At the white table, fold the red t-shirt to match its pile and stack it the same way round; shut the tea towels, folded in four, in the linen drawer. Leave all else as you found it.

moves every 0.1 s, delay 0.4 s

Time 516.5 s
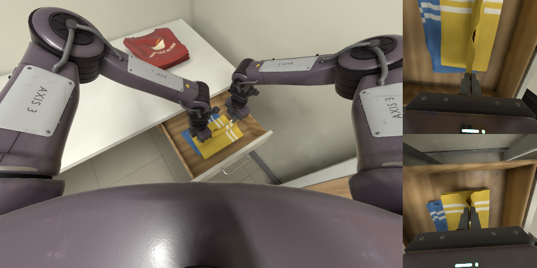C562 R540662356502600497556496417003e579548310 L498660329502600497556497417004e443540314 E500562

R493515511500501499500 L490517514500501499500e499518499
R493514512500502500500 L491516514e500521499
R493512510 L492514511500501500500
R495510508e476522496 L493511509
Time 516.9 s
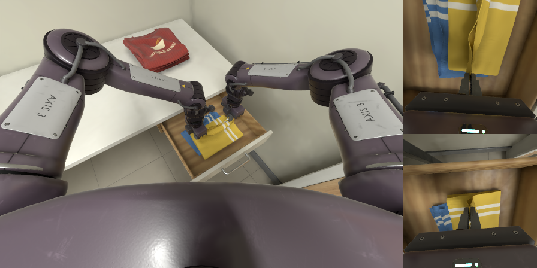C562 R537668362502600496555495417003e571555312 L494667335502600496555496416004e441548314 E500562

R497507505 L495507507
R499505502 L497505505e503510499
L498503501e501509499
L498501499500500500500
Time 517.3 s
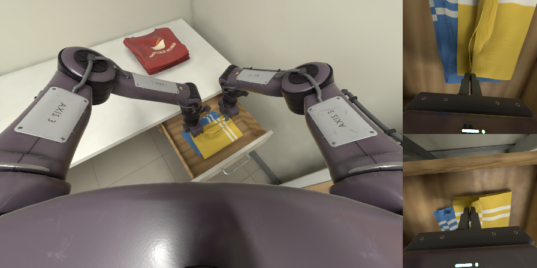C562 R534675367502600495554495416003e560563312 L491675341503600495553495416004e440556313 E500562

R500499498
hold
R501499498500501499500
L500499499
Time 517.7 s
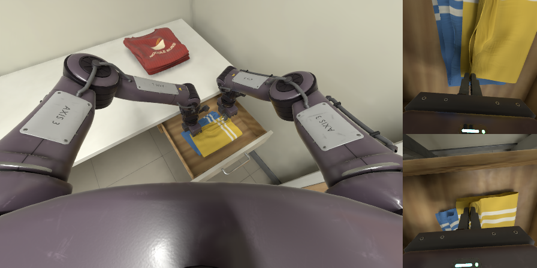C562 R533677369502600495554495416003e555568311 L489677343503600496553495416004e441559313 E500562

hold
hold
hold
R501498497 L500499499
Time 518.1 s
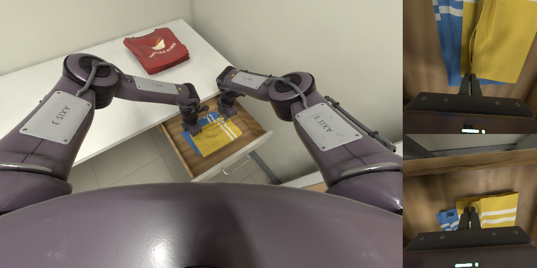C562 R533677369503600495553495415003e554568311 L489677343503600496553495416004e440559313 E500562

R502498496
hold
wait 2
R500499499501500501508 L499499500501500501508
R499499500502500501518 L498499501502500501518
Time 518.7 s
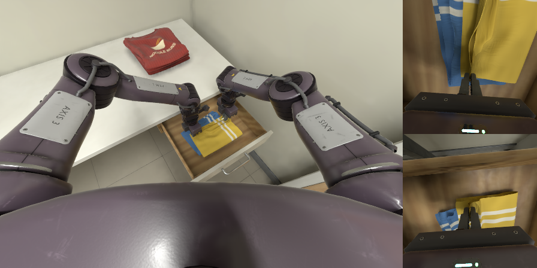C562 R533677368503600495553494415003e555568311 L489677343503600496553495416004e441559313 E500562

R499499501504500502500 L498499502503500502500
R499499501505500503522 L497500503505500503522
R498501501505500503500 L498500502505500503500
R497503501504500503500 L499500501504500503500
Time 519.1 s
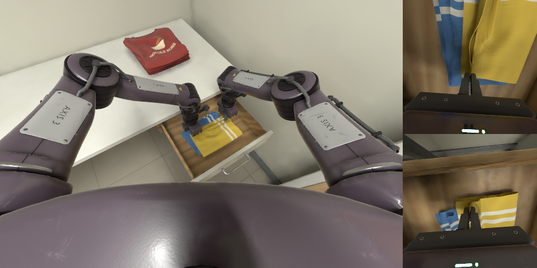C562 R533677369502600496553496415003e556568311 L489677344502600497553496416004e441559313 E500562

R498503501504500503500 L498501502504500503500
R498503502504500503500 L497502503504500503500e501506498
R496501503505500503500 L496500504505500503500
R495499505505500503500 L496499505505500503500e501505499
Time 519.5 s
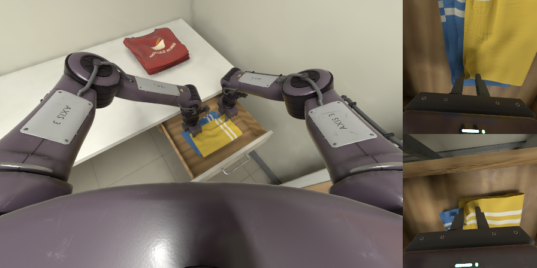C562 R532677370498600503553504415025e562566311 L488677345498600503553503416026e441558313 E500562

R495498508505500503500 L495498506505500503500e500506499
R494498507505500503500 L495498506506500503500e499506499
R495497507506500503500 L495498506506500503500e500505499
R495497508506500503500 L495498506505500503500e501505499
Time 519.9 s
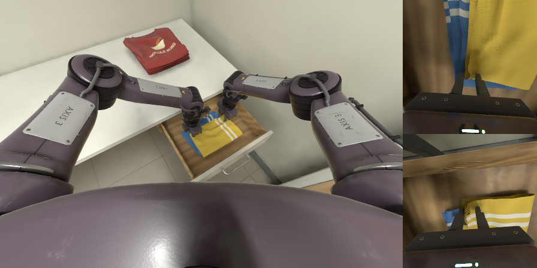C562 R531679372494599510553512416025e566567311 L487677347493599510553512416026e442559313 E500562

R494497507505500504500 L495498506505500504500
R495497506505500503500 L496498506505500503500
R498494503504500502500 L498494503503500502500
R499490500 L499490499
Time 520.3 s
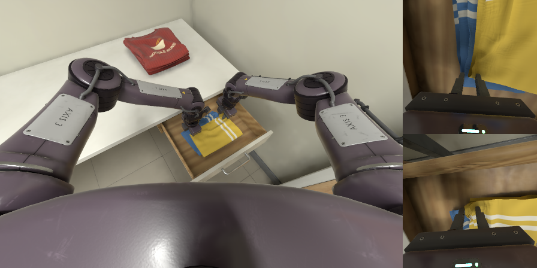C562 R529678376489598518552521417025e569567310 L485677350489598518552521417026e441561313 E500562

R500484498 L500485497
R501480496499500500500 L501480497
R502475494498500499500 L502475495498500498500
R504472493496500497503 L503472493496500497503
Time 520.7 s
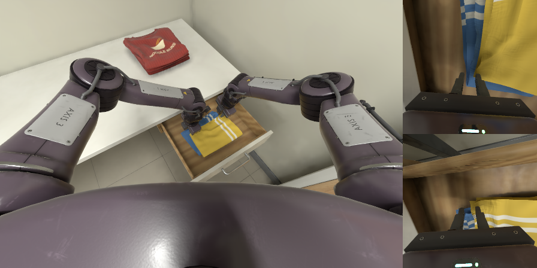C562 R527676378485596524551528419025e572567310 L484675352485596523551527419026e442561313 E500562

R504470492495500496500 L504470492495500497500
R505470491494500496500 L505470491495500497500
R505470491494500497500 L504471491495500497500
R505471491494500497500 L504472491494500497500
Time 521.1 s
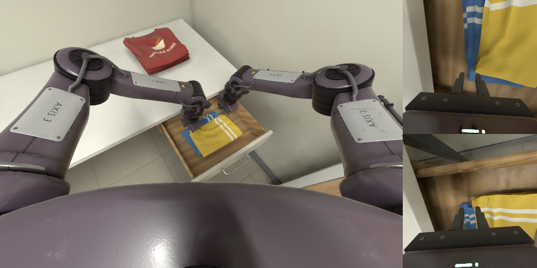C562 R528667377486597522551526418025e576561310 L485666351487597521552525418026e439556313 E500562

R504475491495500497500 L504475493495500497500
R503479493496500497500 L503479494496500497500
R502484495497500498500 L502484495497500498500
R501489496498500499500 L501489496498500499500
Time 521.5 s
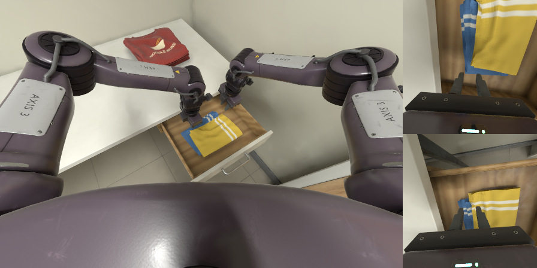C562 R530654374491599513552516416028e577553311 L487653347491599514553516416029e434548313 E500562

R501494497 L501494497
hold
hold
hold
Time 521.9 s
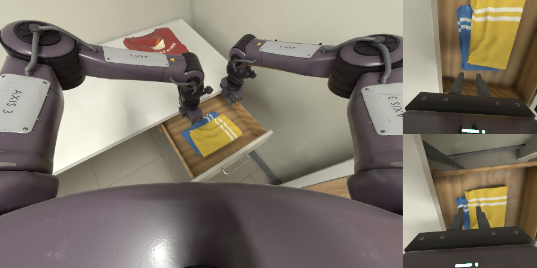C562 R532646371495600508553509415028e577548311 L488645345495600508553509416029e431544313 E500562

hold
R499499499
R498500500
hold
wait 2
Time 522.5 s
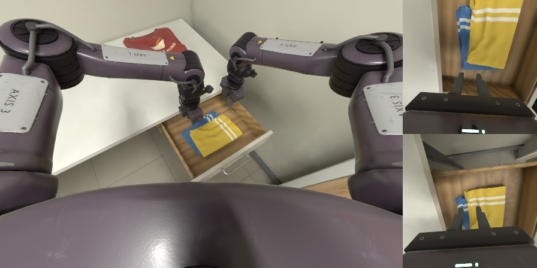C562 R532645371495600507553509415028e577547311 L488644345495600508553509416029e431543313 E500562

R501496496500501499503 L496495499499498499503
R501493493499501499500 L492491500498496499500
R501489490498502499500e499492500 L488487500498493499500
R501486487497504499504 L484485499497491498505
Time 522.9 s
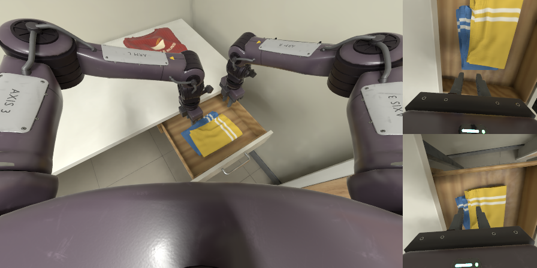C562 R531645371495600507553509415028e577547311 L488644345495600508553509416029e431543313 E500562

R503483485497505498500 L479482499497488497500
R506481482497506498500 L474480499496486497500e477489492
R510481482497508498500 L473482498497485498500e478487491
R513482483497509499500 L473485498499484499500e479487490
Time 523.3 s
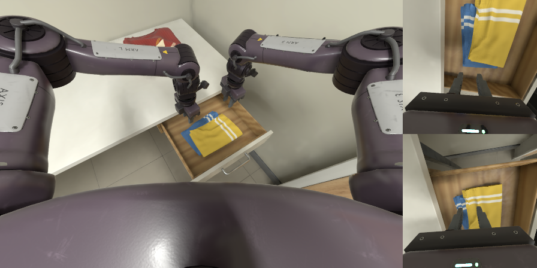C562 R532642368497600505550506414032e577545311 L484640345496600504560506420034e427542312 E500562

R516484485498509499500e513489494 L473488497500484500500e482490490
R518485486499510500503e515486492 L472488497500485500500e482490489
R520486487500510500500e517490490 L471489497500485500500e481494489
R522488488500510500500e518494490 L471489497500484500503e481495488
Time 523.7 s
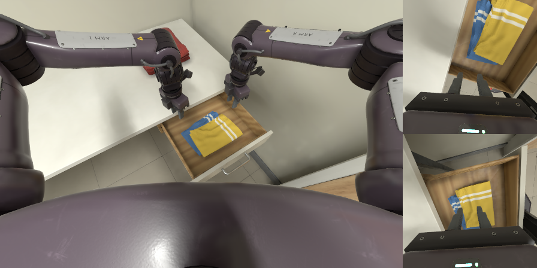C562 R535634361500600501541501409032e582541309 L474632345500600500576500435034e417537308 E500562

R522489489500510500500e516492489 L471490497500484501500e484490488
R522489489500510500500e514489489 L471490497500485501500e486489487
R520489490500508500500e512491490 L475491497500487500500e488494489
R516491492499507500500 L480492498500489500503
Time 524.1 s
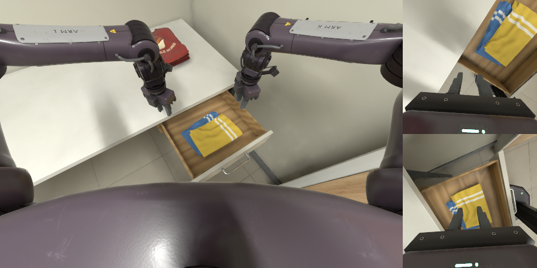C562 R543628356500600500527500404032e590535305 L461627345500600500589500455034e407533303 E500562

R512494494499505500500 L485494498500492500503
R508496496500504500500 L489496498500494500503
R504497497
L498498499
